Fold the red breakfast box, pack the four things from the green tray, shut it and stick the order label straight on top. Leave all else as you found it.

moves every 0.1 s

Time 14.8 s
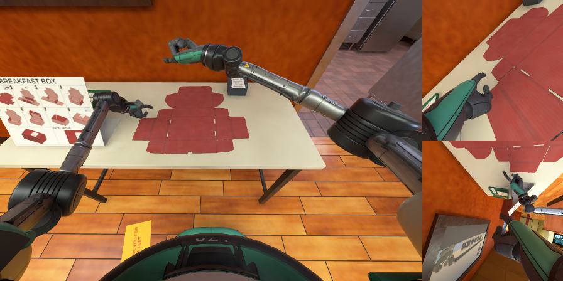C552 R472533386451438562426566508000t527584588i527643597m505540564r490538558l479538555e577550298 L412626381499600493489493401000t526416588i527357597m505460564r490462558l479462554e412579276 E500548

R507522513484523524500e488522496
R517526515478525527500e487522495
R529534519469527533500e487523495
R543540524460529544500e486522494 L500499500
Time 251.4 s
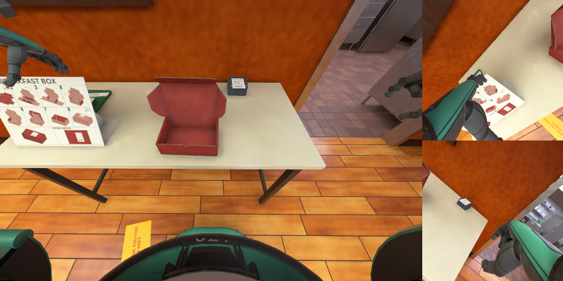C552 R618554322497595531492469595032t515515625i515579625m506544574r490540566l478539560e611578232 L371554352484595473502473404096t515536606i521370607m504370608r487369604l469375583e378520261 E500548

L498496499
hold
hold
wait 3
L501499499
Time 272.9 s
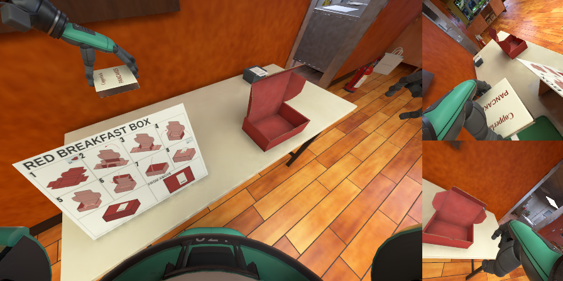C552 R618554322497595531492469595032t515515625i515579625m506544574r490540566l478539560e611578231 L430553356495600506416499446096t516519618i521400625m504402626r488401622l472404606e380518264 E500548

L557498509501498500500
L558500507502498500500
L558500505502497501500e518488521
L558499503502497501500e522485523
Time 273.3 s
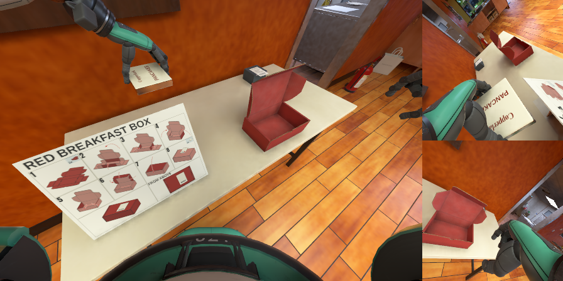C552 R618554322498595531492469595032t515515625i515579625m506544574r490540566l478539560e611578231 L454553359494600507418499443096t516519618i521400625m504402626r488401622l472404606e387514274 E500548

L557499499e521485519
L557499494502498500500
L557499491502497501500
L557499489502497501500
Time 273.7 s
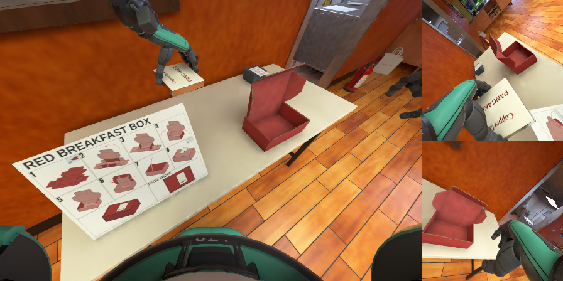C552 R618554322497595531492469595032t515515625i515579625m506544574r490540566l478539560e611578232 L478553357492599509420499440096t516519618i521400625m504402626r488401622l472404606e397508283 E500548

L555499484501498501500e528483515
L554499479501498501500e528481512
L552500476502497501500e530482511
L552501475e532483510
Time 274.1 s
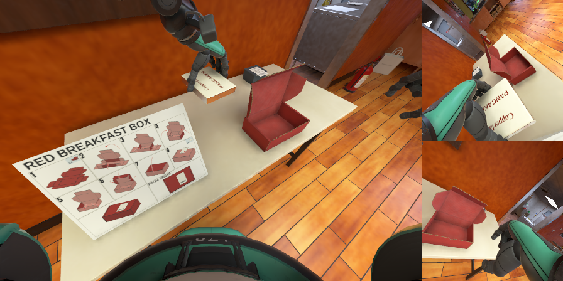C552 R618554322497595531492469595032t515515625i515579625m506544574r490540566l478539560e611578231 L500553349490599511422499437096t516519618i521400625m504402626r488401622l472404606e410501289 E500548

L548506471501498501500
L545510466501497501500
L543514464502497501500
L539513466502498500500t498492503m500514500
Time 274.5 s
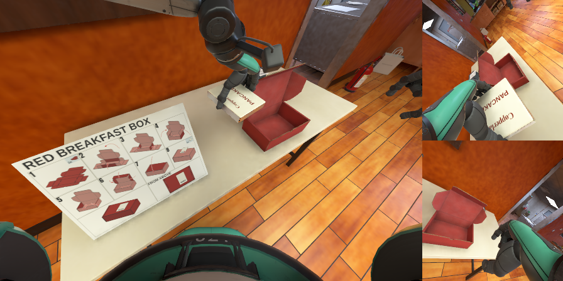C552 R618554322497595531492469595032t515515625i515579625m506544574r490540566l478539560e611578232 L520557335488599513424500434096t516519618i521400625m504402626r488401622l472404606e424495292 E500548

L525508478501499500500
L509502491
L500499499
hold
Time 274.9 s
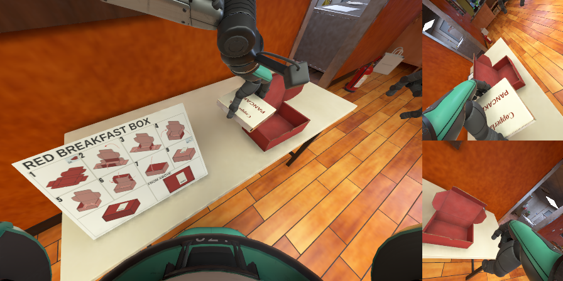C552 R618554322497595531492469595032t515515625i515579625m506544574r490540566l478539560e611578231 L524559331488598513425500434096t517520618i521399625m504401626r488401622l472404606e429494293 E500548

hold
hold
hold
hold
hold
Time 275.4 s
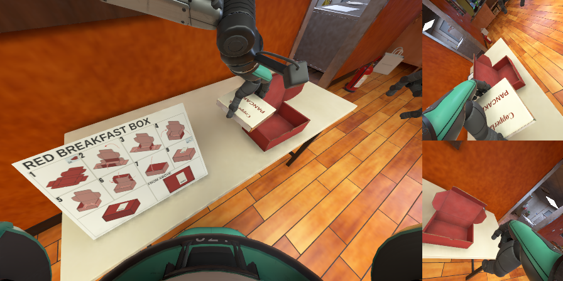C552 R618554322497595531492469595032t515515625i515579625m506544574r490540566l478539560e611578232 L524559332489598513425500434096t516520618i521399625m504401626r488401622l472404606e429494293 E500548

B500499500
L500498499 B503493500
B508481500
B514467500
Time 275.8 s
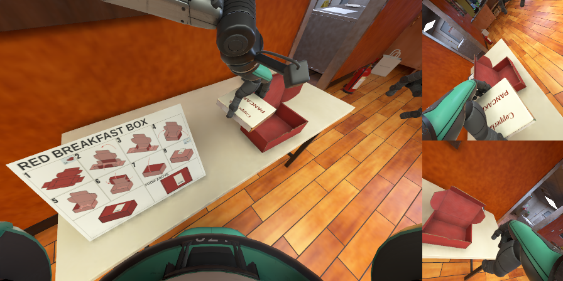C551 R618552322498595531492469595032t515515625i515579625m506544574r490540566l478539560e612578232 L524558332489599513425501434096t516520618i521399625m504401626r488401622l472404606e430494293 E500548

B518455500
B521447500
B523444500
B523444500
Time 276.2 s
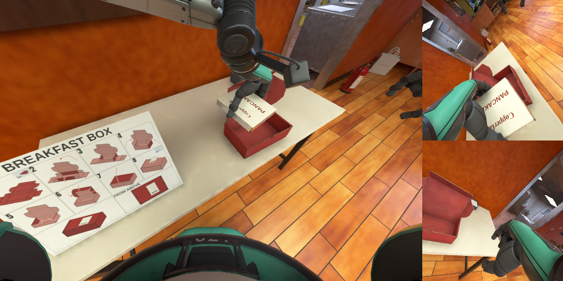C552 R618554322497595531492469595032t515515625i515579625m506544574r490540566l478539560e607578230 L524559331488598513425500434096t516520618i521399625m504401626r488401622l472404606e425494292 E500548

B521448500
B518456500
L498499499 B514467500
B508480500
